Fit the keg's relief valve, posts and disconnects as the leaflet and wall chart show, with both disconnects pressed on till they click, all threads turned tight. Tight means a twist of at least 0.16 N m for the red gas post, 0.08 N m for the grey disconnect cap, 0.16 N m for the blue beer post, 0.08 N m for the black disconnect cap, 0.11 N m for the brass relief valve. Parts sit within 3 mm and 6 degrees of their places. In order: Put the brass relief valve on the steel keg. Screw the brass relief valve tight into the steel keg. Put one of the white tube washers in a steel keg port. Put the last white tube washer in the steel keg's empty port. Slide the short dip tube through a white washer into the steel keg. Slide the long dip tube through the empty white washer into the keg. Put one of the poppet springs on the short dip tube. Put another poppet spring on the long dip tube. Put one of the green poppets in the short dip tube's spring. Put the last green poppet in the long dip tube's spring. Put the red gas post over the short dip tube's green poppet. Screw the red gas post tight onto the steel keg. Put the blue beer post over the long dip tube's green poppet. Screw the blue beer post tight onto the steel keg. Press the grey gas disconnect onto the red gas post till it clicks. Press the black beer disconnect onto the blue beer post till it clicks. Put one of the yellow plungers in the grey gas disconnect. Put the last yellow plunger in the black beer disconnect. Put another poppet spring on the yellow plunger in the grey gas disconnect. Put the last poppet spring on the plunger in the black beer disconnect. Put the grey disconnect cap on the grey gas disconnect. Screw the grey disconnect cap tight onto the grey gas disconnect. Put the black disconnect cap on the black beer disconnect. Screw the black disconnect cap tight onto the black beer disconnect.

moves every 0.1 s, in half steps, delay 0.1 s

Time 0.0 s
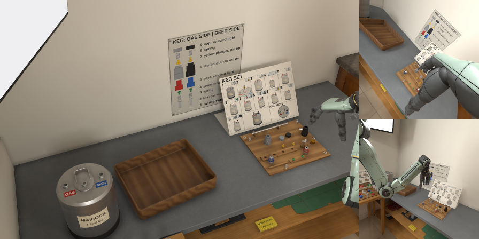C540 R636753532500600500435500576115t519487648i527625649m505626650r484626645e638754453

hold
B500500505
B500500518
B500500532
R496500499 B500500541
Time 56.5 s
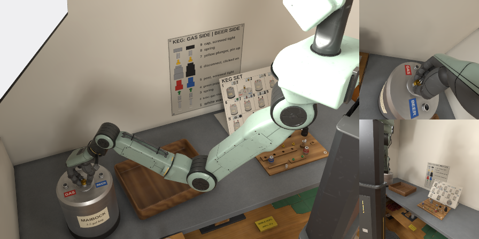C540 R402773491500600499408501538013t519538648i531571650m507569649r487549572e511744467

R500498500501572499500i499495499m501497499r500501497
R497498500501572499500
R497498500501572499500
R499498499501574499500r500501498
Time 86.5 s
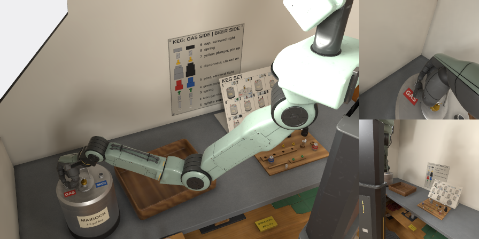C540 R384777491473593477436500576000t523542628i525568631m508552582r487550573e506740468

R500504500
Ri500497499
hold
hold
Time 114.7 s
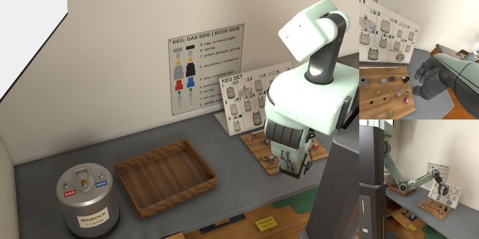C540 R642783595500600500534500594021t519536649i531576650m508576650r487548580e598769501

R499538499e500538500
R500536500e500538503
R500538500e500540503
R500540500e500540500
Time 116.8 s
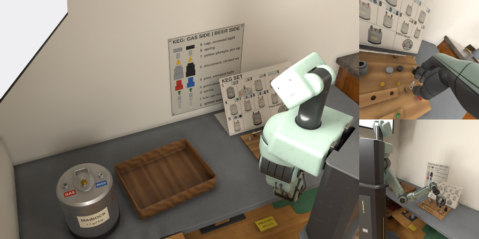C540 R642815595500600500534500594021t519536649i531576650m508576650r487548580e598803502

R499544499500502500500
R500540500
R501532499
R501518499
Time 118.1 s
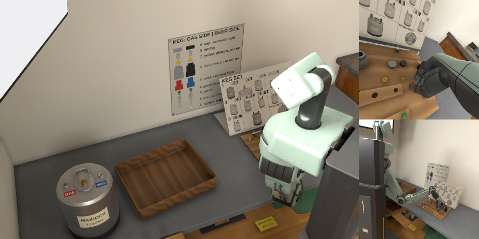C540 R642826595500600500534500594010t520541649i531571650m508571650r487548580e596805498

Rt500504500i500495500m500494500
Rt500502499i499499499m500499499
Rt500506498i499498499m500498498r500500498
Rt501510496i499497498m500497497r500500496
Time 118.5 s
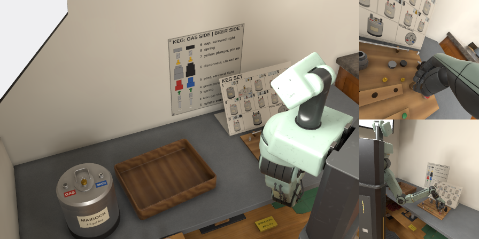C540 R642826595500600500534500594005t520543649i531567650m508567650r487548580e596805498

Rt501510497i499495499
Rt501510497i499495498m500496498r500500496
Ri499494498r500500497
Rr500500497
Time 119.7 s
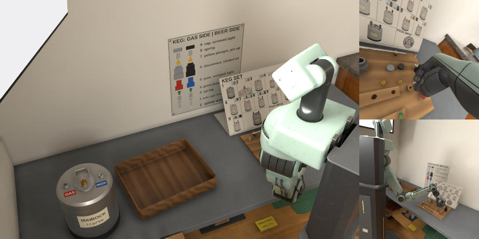C540 R642818595500600500534500594003t520545648i531567650m508567649r487550568e596798498

R499470499e497462497
Re500478497
hold
hold
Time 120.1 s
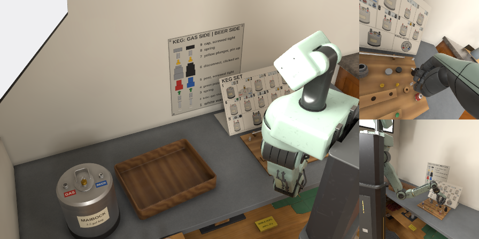C540 R642811595500600500534500594003t520545648i531567650m508567649r486552567e596790498

hold
hold
R475494491500494500500
R445490483500490500500
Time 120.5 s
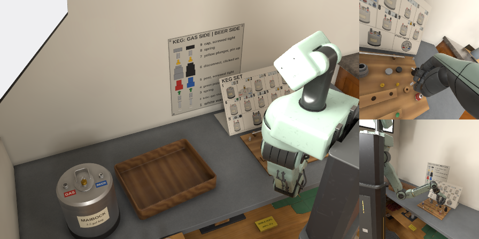C540 R641811594500600500534500594003t520545648i531567650m508567649r486552567e596791498

R421488474500486500500
R405484471500482500500
R401484470499480501500
R399484469499480501500
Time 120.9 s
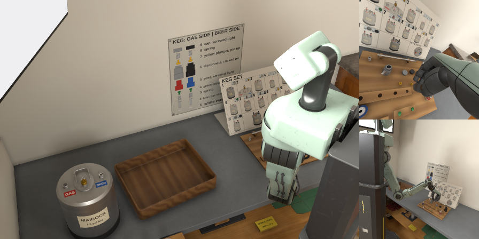C540 R623808589500600501522499597003t520545648i531567650m508567649r486552567e589795492

R399484469499482501500
R399484469499482501500
R399484469499480501500
R399484469499480501500
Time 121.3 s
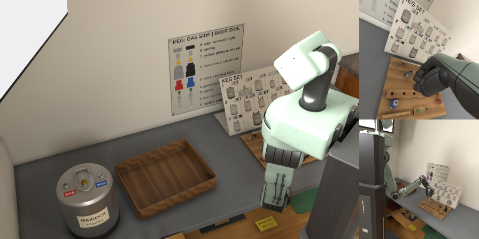C540 R598804581500600501506499600003t520545648i531567650m508567649r486552567e579799484

R399484469499480501500
R401484470499480501500
R401484470499480501500
R399486469499480501500
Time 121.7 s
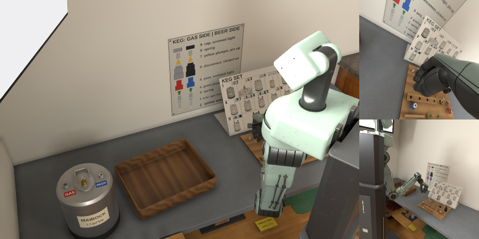C540 R576801574501600501491499600003t520545648i531567650m508567649r486552567e573800480

R399486469499482501500
R399484469499482501500
R399484469499480501500
R399484469497480503500
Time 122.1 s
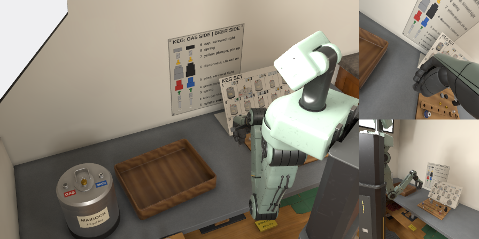C540 R556798567501600501479499598003t520545648i531567650m508567649r486552567e570801477

R398484470497480503500
R398482470499480501500
R398484470499480501500
R399484469500480503500
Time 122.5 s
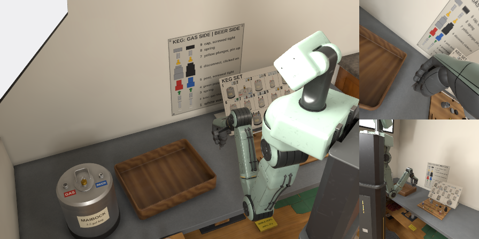C540 R531794559501600500463500593003t520545648i531567650m508567649r486552567e563800479

R399482469500482503500
R398482470499482501500
R398484470499480501500
R398484470499480501500
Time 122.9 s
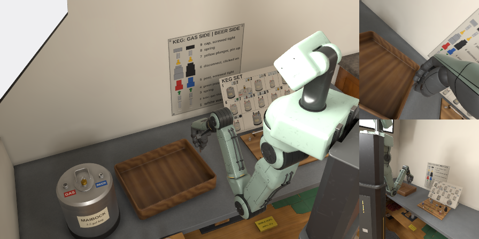C540 R511791553501600500452500588003t520545648i531567650m508567649r486552567e557799481

R401484470500480503500
R399482469500480503500
R401480467499482501500
R400480464499482501500
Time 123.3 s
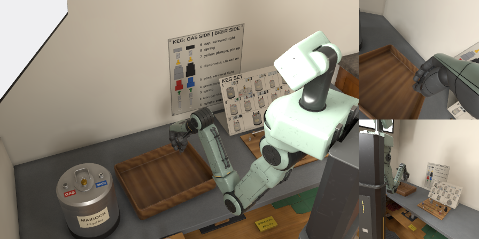C540 R486786545501600500438500578003t520545648i531567650m508567649r486552567e544796484

R403478461500480503500
R406474458500480503500
R408468455499480501500
R411466452499480501500
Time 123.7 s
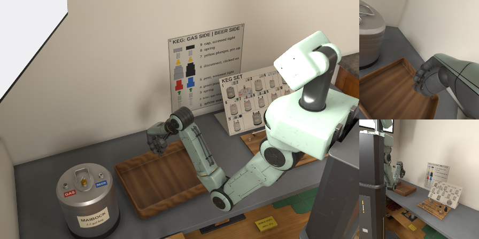C540 R467782537501600500428500570003t520545648i531567650m508567649r486552567e535792486

R412464451500480503500
R417462449500482503500i498494498m500497499
R419458446500482500500
R421456445500480500500
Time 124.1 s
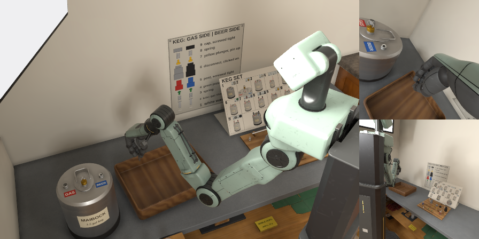C540 R448774526500600500419500558003t520545648i531567650m508567650r486552567e521786486

R422456443499480501500
R422456443499482501500
R423456445500482503500
R425458446500482503500
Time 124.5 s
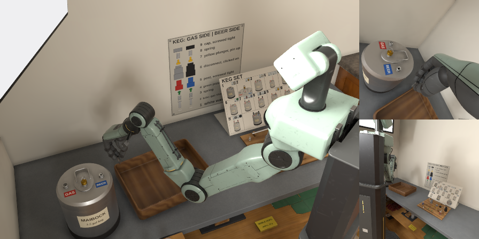C540 R428763512501600500410501544003t520545648i531568650m508567650r486552567e504774483

R431462448499482501500
R442470456499486501500
R466494475500492503500
R488516492
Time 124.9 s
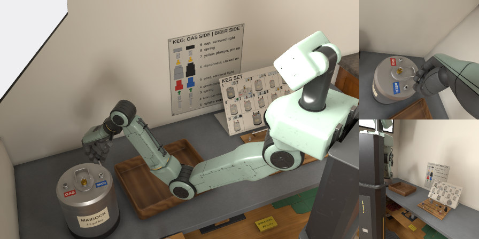C540 R416757503501600500406501535003t520545648i531568650m508567650r486552567e496767481

R500516503
hold
R501502501
hold
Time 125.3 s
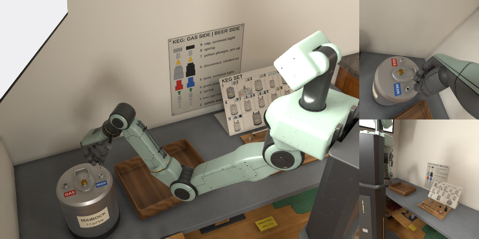C540 R416759503500600500406500534003t520545648i531568650m508567650r486552567e497768480

hold
hold
hold
R501516496
R503530494
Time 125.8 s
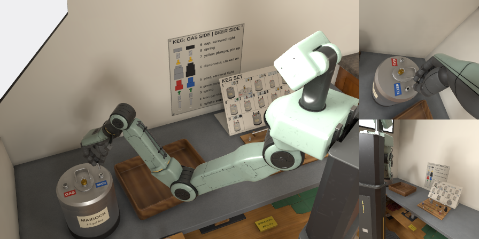C540 R416760503500600500406500534003t520545648i531568650m508567650r486552567e497769480

R501528496
R500516497
R501508499
hold
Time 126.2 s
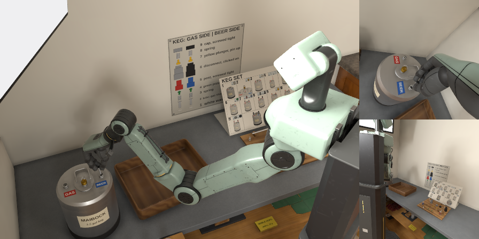C540 R416765502500600500406500534003t520545648i531568650m508567650r486552567e500772478

hold
R500502500
R500506500
R500508500
R500506500
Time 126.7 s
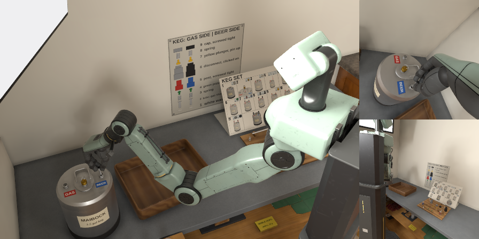C540 R416766502500600500406500534003t520545648i531568650m508567650r486552567e501773478

hold
hold
R500500500
R497500500
hold
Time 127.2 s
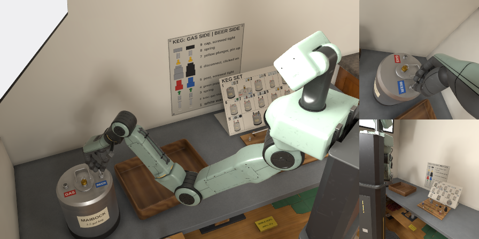C540 R416767502500600500406500534003t520545648i531568650m508567650r486552567e501773478

R497500500
R496500502
hold
R497500500
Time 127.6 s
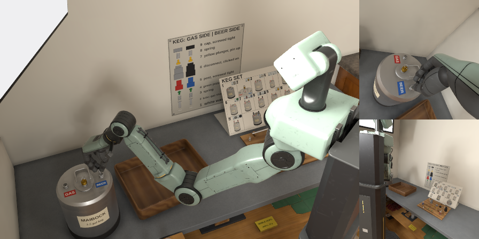C540 R415767502500600500406500534003t520545648i531568650m508567650r486552567e500773478

hold
hold
Rt501508498i499494498
R503498500
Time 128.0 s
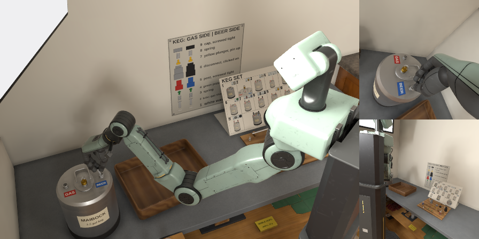C540 R415767502500600500406500534003t520545648i531568650m508567650r486552567e500772478

R504496498
R506488500
R504478501
R501468501
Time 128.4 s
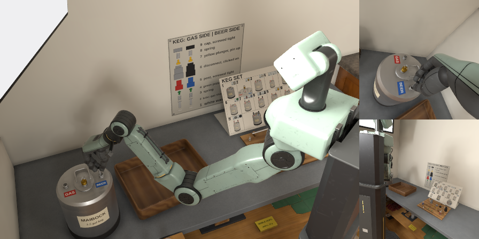C540 R416765502500600500406500534003t520545648i531567650m508567650r486552567e499771478

R500466500
R501478499
hold
R500500500
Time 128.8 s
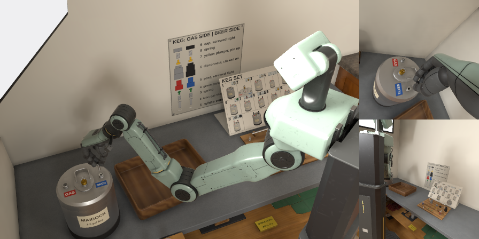C540 R416759502500600500406500534003t520545648i531567650m508567650r486552567e497769479

hold
hold
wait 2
R501516501
R501532501
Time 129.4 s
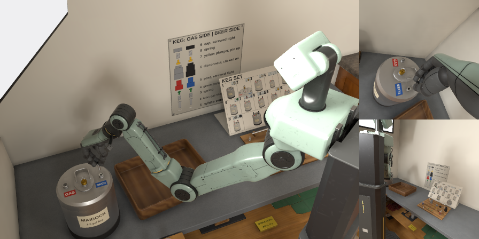C540 R416759502500600500406500534003t520545648i531567650m508567650r486552567e497769479

R501530501
R501518501
hold
hold
